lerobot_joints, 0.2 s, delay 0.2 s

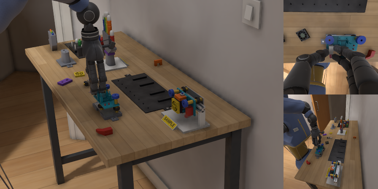R joints 139 32 -121 128 -66 31 -99, 579 -136 83, 0 -2 -100, 15 -99 2, 8, tips 0 -16 177, 15 16 178, -15 14 178. Torso joints 404. Base. Camera 449 -1667 759, 17 89 -42, 98 -21 -5
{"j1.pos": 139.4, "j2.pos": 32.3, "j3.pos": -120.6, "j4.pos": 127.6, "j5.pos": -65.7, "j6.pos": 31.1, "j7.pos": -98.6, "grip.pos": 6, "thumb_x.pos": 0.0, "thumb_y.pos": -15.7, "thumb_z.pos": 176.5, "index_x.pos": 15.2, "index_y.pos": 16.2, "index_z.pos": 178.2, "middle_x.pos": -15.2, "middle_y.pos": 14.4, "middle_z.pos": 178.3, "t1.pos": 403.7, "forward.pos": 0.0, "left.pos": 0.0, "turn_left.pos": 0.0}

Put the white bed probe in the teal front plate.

{"j1.pos": 139.0, "j2.pos": 32.3, "j3.pos": -120.7, "j4.pos": 127.9, "j5.pos": -65.6, "j6.pos": 30.4, "j7.pos": -98.3, "grip.pos": 0, "thumb_x.pos": 0.0, "thumb_y.pos": -10.2, "thumb_z.pos": 174.7, "index_x.pos": 15.2, "index_y.pos": 11.3, "index_z.pos": 176.4, "middle_x.pos": -15.2, "middle_y.pos": 9.7, "middle_z.pos": 176.6, "t1.pos": 403.8, "forward.pos": 0.0, "left.pos": 0.2, "turn_left.pos": 0.0}
